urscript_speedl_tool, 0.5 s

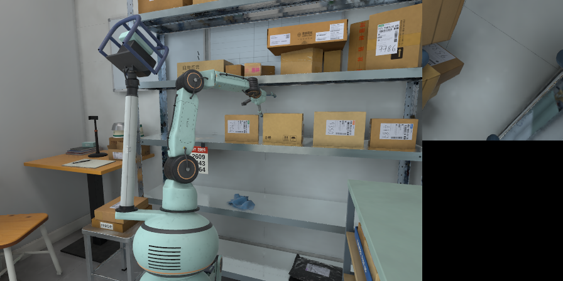R 306 14 1556, 40 33 85, 13 -94 31, 140, tips 0 -78 147, 68 39 147, -67 39 147. Base. Camera 1169, 0 15 99, 100 2 0

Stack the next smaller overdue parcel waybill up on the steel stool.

speedl(in_tool([-0.064, -0.002, 0.002, 0.00, 0.00, 0.00]), a=5)
rq_move(3)
set_thumb([0.000, 0.000, 0.000])
set_index([0.000, 0.000, 0.000])
set_middle([0.000, 0.000, 0.000])
set_base([0.000, 0.000, 0.000])
